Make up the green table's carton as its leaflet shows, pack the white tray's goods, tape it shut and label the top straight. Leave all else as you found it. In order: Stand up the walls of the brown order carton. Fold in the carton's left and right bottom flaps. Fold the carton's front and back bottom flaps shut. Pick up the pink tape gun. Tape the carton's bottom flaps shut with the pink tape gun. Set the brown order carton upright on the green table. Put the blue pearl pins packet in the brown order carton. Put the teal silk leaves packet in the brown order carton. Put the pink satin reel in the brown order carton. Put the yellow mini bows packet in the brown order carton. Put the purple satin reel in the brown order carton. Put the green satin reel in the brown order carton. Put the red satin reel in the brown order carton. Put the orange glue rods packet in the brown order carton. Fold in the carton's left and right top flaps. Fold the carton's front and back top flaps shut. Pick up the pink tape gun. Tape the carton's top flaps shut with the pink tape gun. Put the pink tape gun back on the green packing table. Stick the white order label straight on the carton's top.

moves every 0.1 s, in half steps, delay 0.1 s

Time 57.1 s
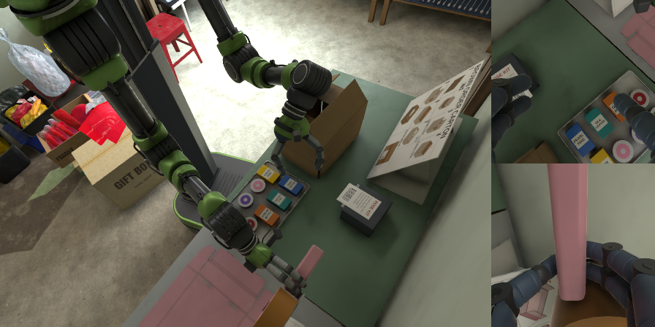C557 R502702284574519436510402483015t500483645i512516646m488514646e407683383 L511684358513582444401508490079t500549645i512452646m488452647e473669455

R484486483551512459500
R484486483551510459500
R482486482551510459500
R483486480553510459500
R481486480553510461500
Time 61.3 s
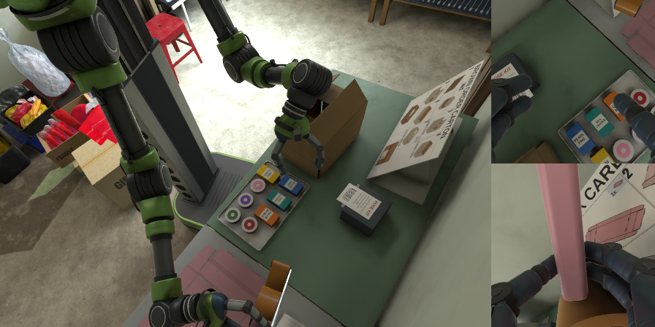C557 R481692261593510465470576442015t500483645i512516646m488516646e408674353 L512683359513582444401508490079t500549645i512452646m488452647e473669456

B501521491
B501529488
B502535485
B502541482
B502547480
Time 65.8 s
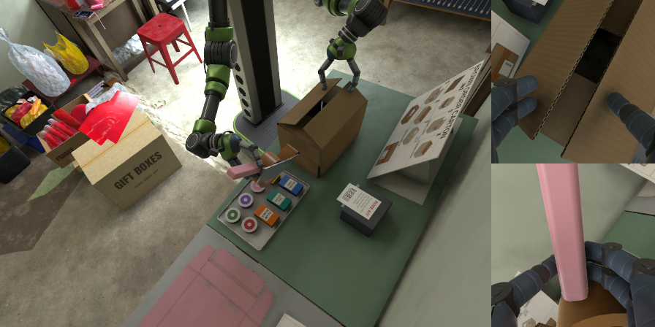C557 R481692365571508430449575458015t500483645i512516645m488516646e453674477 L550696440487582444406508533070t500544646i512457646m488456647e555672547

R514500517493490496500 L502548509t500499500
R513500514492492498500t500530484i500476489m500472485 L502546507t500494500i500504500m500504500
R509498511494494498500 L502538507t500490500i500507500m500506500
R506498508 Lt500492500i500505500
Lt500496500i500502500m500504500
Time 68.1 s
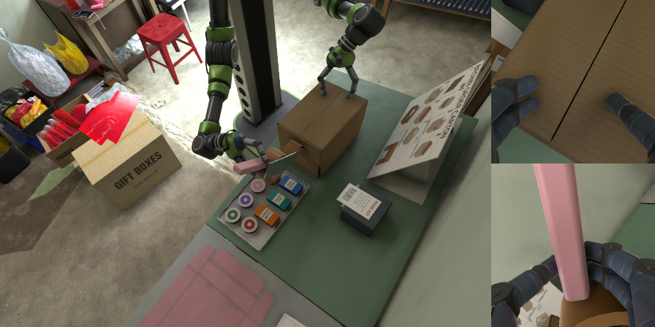C557 R485693369574502432458581458015t500484644i512516646m488517646e454674478 L550703440487581443406508534065t500542645i512459646m488459646e555673549

R505498510
R506496508506500493500t500528485m500469483
R508486509503498497500
R508476509502498499500
R507466510500500500500
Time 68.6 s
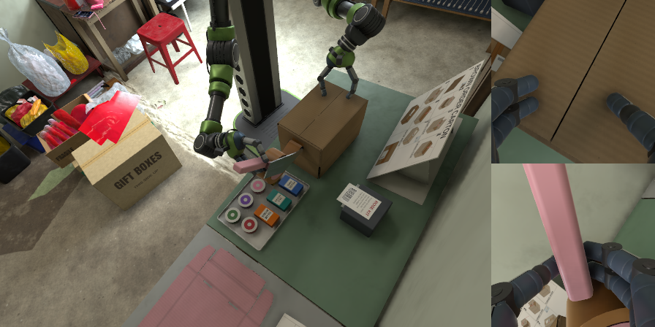C557 R485692369573502432461583460016t500485644i512516646m488519646e455675480 L550703440487581443406508534065t500541645i512459646m488459646e555673549

R507460510499500502500
R509460511
R509458511499498502500
R509460511497498503500
R509460511492500506500
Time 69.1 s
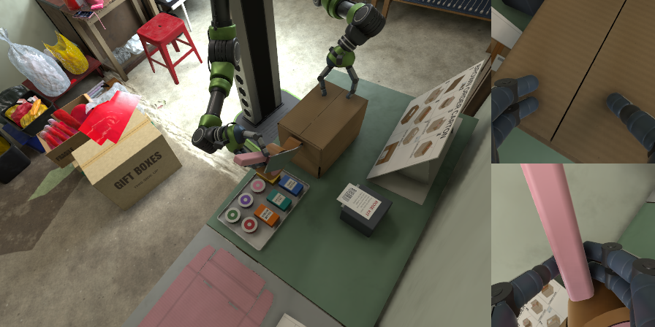C557 R486684370573503432458581458016t500485644i512516646m488519646e456677483 L550702441487581443406508534065t500541645i512459646m488459646e555673549

R511462513486500513500
R515462515480500519500
R516464517474498524500
R515464519472498525500
R515466519471500527500
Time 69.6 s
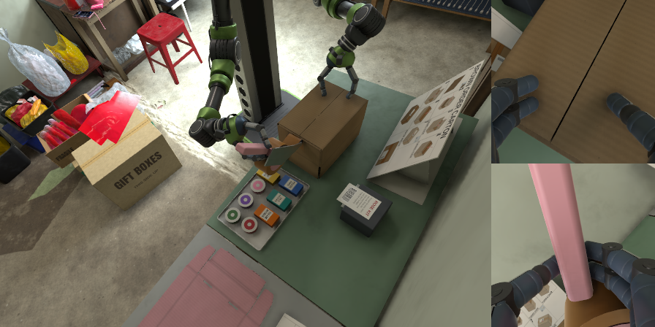C557 R489677372573503432449568448015t500485644i512516646m488518646e457678486 L550703440487581443406508534065t500542645i512459646m488459646e555673549

R515466519469500529500
R519462522471500527500
R523458528474500524500
R529456531477500522500
R531456536477500522500
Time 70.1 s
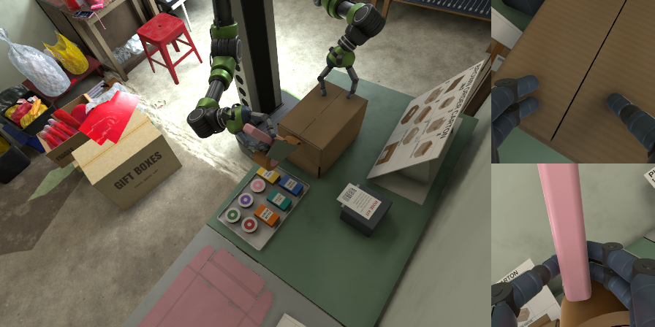C557 R492670377572504431437546437015t500485644i512516646m488517646e458679489 L550703440487581443406508534065t500542645i512459646m488459646e555673549

R533454537475498522500
R533456539475498522500
R535458539475498522500
R535460539475500522500
R536464540475500522500
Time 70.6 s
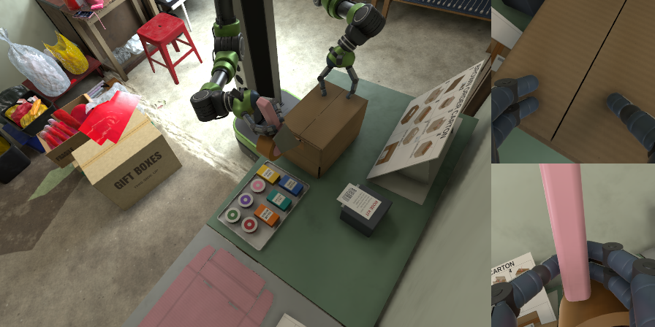C557 R499662384572503431432524430015t500484644i512516646m488517646e460681495 L550703440487581443406508534065t500542645i512459646m488459646e555673549

R538466542475500522500
R539474545477500522500
R541482547476500524500
R542488548474498524500
R544492548474498524500
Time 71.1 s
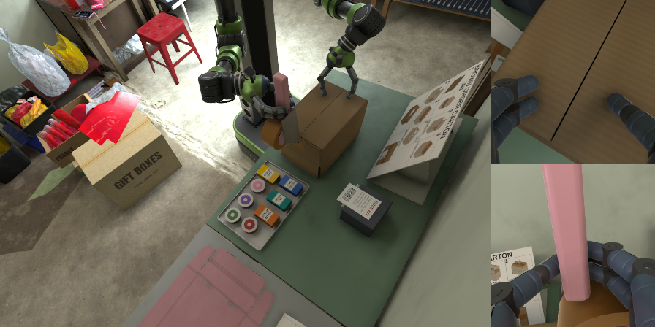C557 R507657392571503430430500429015t500484644i512517646m488517645e462682501 L550703440487581443406508534065t500542645i512459646m488459646e555673549

R544494548474498524500
R544496548474500524500
R542498548474500524500
R542500548474500524500t500528486i500474488m500471485
R542504548477500521500
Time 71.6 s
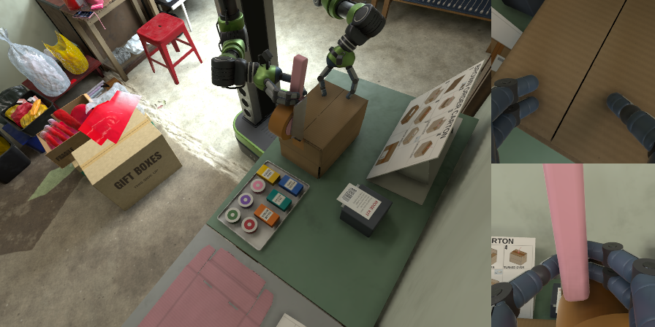C557 R516657401571503430432476431015t500484644i512516646m488516645e464683509 L550703440487581443406508534065t500542645i512459646m488459646e555673549

R542510548480500517500
R541514547486500513500
R537516544491500510500
R526514532
R517510520
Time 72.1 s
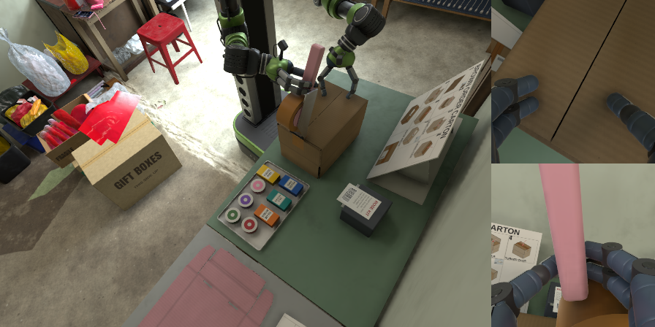C557 R524659410570502429435462434015t500483645i512515646m488516645e463683518 L550703440487581443406508534065t500542645i512459646m488459646e555672549

R519506520499498502500
R528506527
R533504537
R536504542500500500500
R538504542499500502500t500529485i500477489
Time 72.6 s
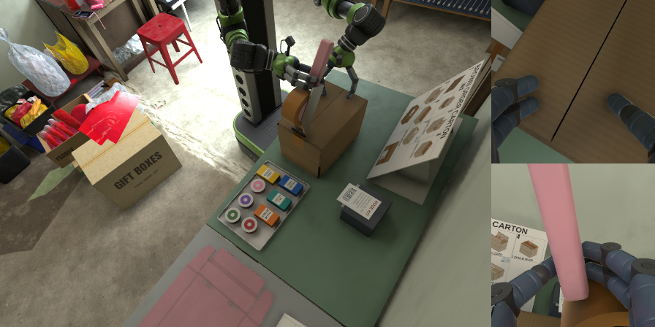C557 R529660415571502429436459435015t500483645i512515646m488517645e462683522 L550703441487581443406508534065t500542645i512459646m488459646e555672549

R536504540
R527504529
R514502517
hold
hold
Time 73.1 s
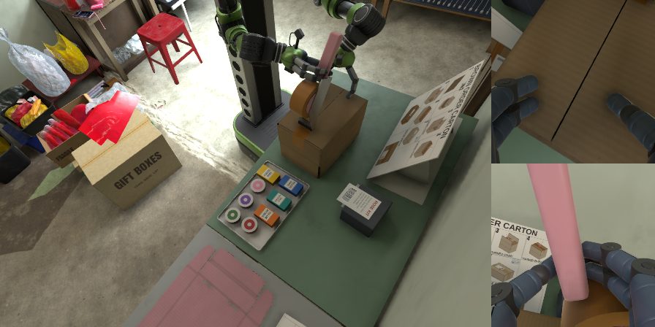C557 R535660421571502429437457435015t500483645i512515646m488517645e461683526 L550703441487581443406508534065t500542645i512459646m488459646e555672549

R501502502
hold
L508500502504494499500
L520474497512484501500t500502501i500498500m500498500
L527452491519472506500t500502500i500497500m500497500
L532438482523466509500t500502500m500497500
L531440480524462509500
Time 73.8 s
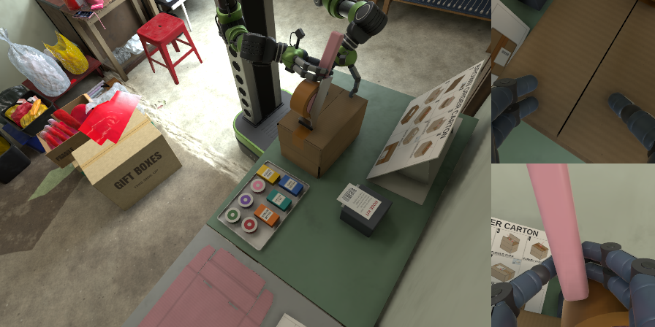C557 R535660421571503429437457435015t500483645i512515646m488517645e461683526 L553699439491585448403504525069t500544645i512457646m488458647e556670545

L529446477524460509500
L528448475524460511500
L530446475524460511500
R507502510 L531442471524460511500
R521506527500500500500 L533438472524460509500
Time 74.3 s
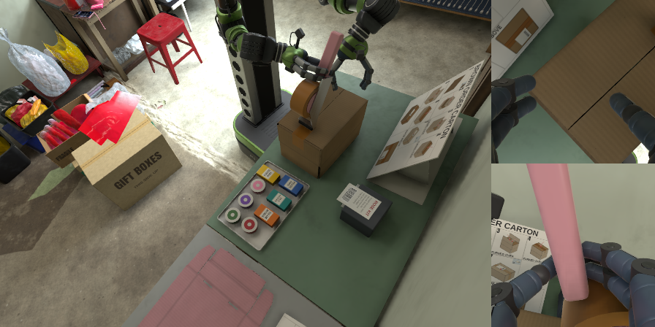C557 R535660421571502429437457435015t500483645i512515646m488517645e461683526 L560688434497593462400495497071t500545645i512456646m488457647e559663535

R536508542498498501500 L535434471524460509500
R543510552495498503500 L539432472525460507500
R547508555495498503500 L541432472525460507500
R547510555495498503500 L539432474524460509500
R549510556495498503500 L538434476524460509500
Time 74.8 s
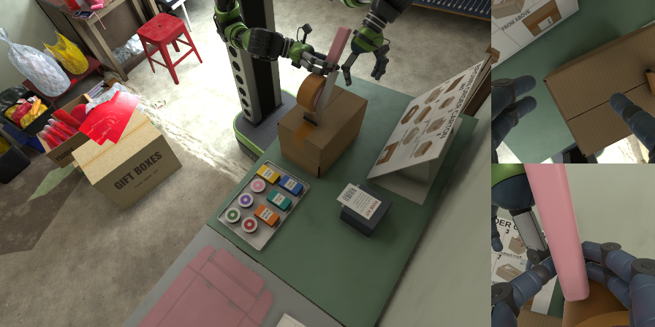C557 R543661429571501430438453437015t500483645i512515646m488517645e457682530 L567675428500598480406493467071t500545645i512456646m488457647e564650522

R549510556496498501500 L534436476524460509500
R550508558498498501500 L531438478524460509500
R550508558 L530438482523458509500
R550506558500498500500 L525446486519466507500
R550506558500500500500 L517464492511478505500
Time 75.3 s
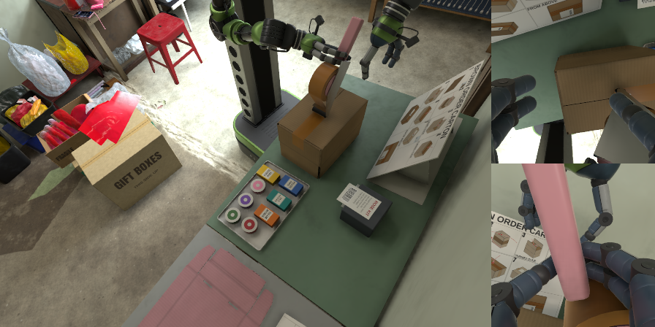C557 R553663439572500430440449438016t500483645i512515646m488517646e451681532 L574662423496600497420495441071t500545645i512456646m488457647e568636513

R550506558500500500500
R550506558
R550506558502498501500
R550506558
R550506558
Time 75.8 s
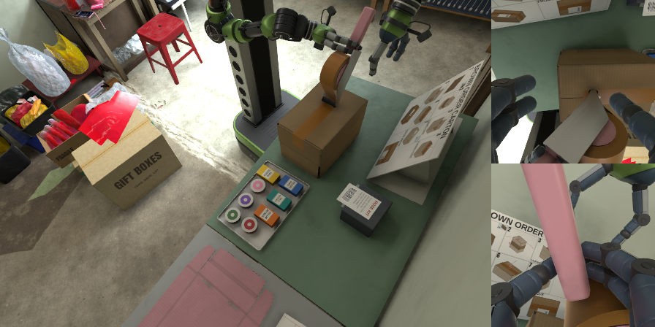C557 R563663450572500430441447439016t500483645i512515646m488517646e448681528 L576659423495600500424496435071t500545645i512456646m488457647e569634512

R550504556502500499500
R552504557
R552504557502500499500
R550508556496498505500
R549516556485498515500 L499498504
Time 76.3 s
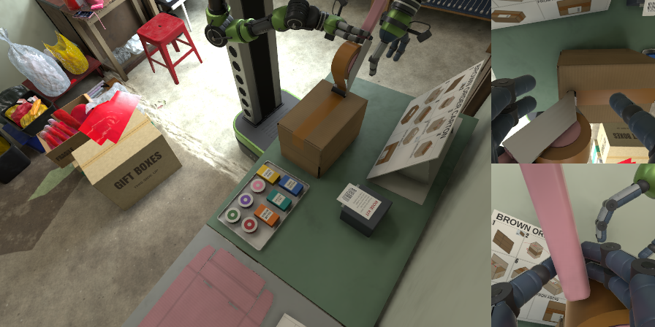C557 R574664461571500430441446440016t500483645i512515646m488517646e449682523 L576659422495600500424496435071t500545645i512456646m488457647e569634512

R545522553476500524500
R542524550471500529500
R539524545468500530500t500530484m500471486
R536524542466500532500
R535520539464500531500m500476488
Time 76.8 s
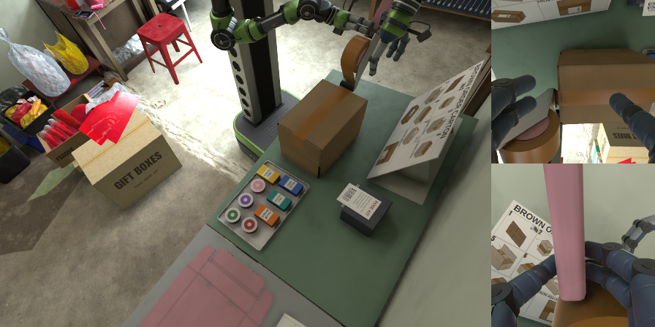C557 R583669471571501430454426452015t500482645i512515646m488514645e456683519 L576659423495600500424496435071t500545645i512456646m488457647e569634512

R531526538466500530500
R529534535469500529500
R526546532471500527500
R526554532474500526500 L485516502502496501500
R525558530476500524500 L457548496508486502500
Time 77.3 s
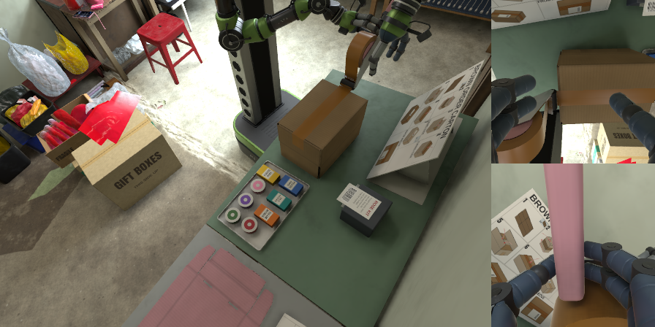C557 R589677477571500430470409470015t500482645i512515646m488514645e462683517 L576659423495600500424496435071t500545645i512456646m488457647e568634512

R523560529477498522500 L431578495513480506500
R521562527477498522500 L417594493515474506500
R519564526477500522500 L412600494515474506500
R518564524477500522500 L412602495513472506500
R515552519480500519500 L413600498511472505500
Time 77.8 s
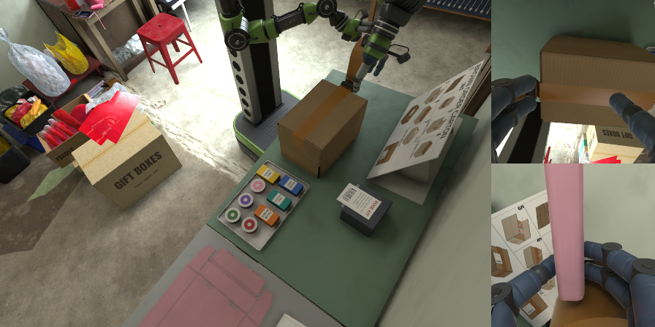C557 R594690482571500430485402485015t500482645i512515646m488514645e467683517 L561676421491599508435500424071t500545645i512456646m488457647e560639513

R509532513 L410600501510470507500
L416596503510472507500
L430592503509478507500
L453578503505484506500
R499498502 L474558503
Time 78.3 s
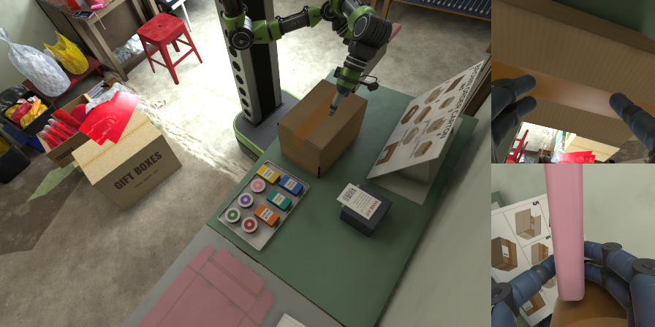C557 R596695484571500430491401491015t500482645i512515646m488514645e468683517 L545696421484598514450504414071t500545645i512456646m488457647e553643515

L489544503
L497534503
R499498502497500503500t500531483m500477489 L499526504500500500500
hold
L500516506t500502501
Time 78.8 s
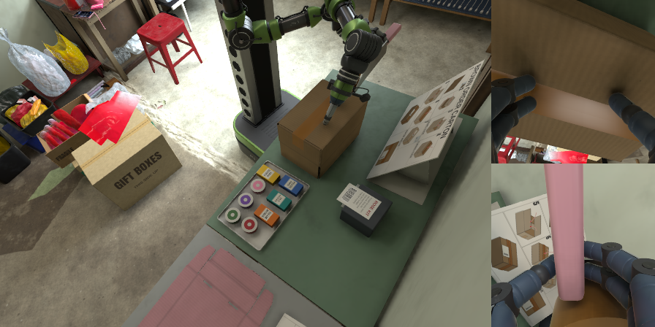C557 R596695484571500430492401492015t500482645i512515646m488514645e469683517 L543703421482597513452503412070t500544645i512456646m488457647e552643515

hold
Li500500501
Lt500503501
hold
hold
R498498499 Lt500504501
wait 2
R491498493501498502500 Lt500505500
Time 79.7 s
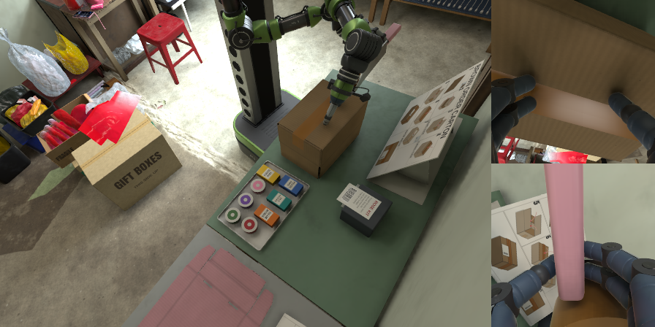C557 R596696484571500430492401492015t500482645i512515646m488514645e469683517 L543703421482598513452503412070t500544646i512456646m488457647e553643515

R486494490503496503500
R482492484505496506500 L498518506i500499501
R481492486504494507500 Lt500505500
R485496487497496510500
R491500493493498510500
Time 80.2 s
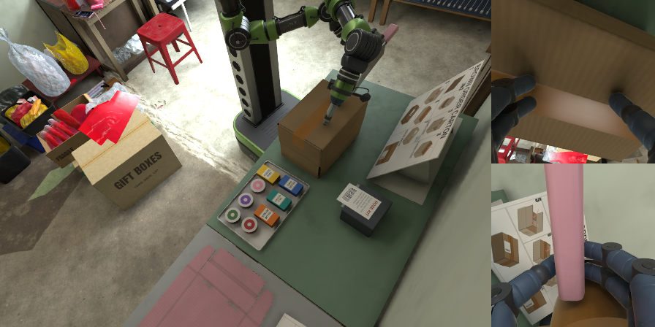C557 R593695482574504432496401489015t500482645i512516646m488514645e465683517 L543703421482598513452503412070t500544645i512456646m488457647e553643514

R495504494486500513500 Lt500506500
R495506494485500515500t500532482i500475488m500478490
Li500498501
R495504496491500508500 Lt500505501i500497501
R495512496 Li500496501
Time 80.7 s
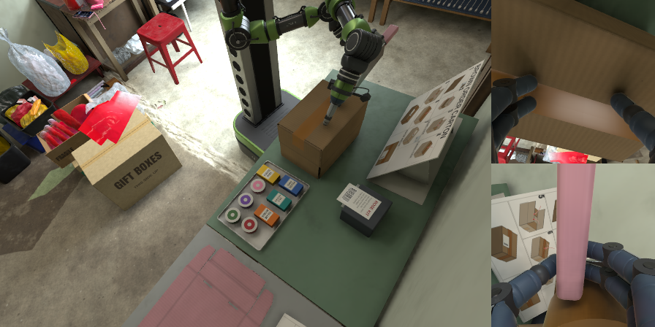C557 R593696482574504433501400495016t500482645i512517646m488513645e466683517 L543703421482598513452503412071t500546645i512458646m488457647e553643514

R495520496
R495528496 Li500495501
R495530496496502505500 Lt500504500
R495532496 Li500494501
R495530496 Lt500503500i500493501
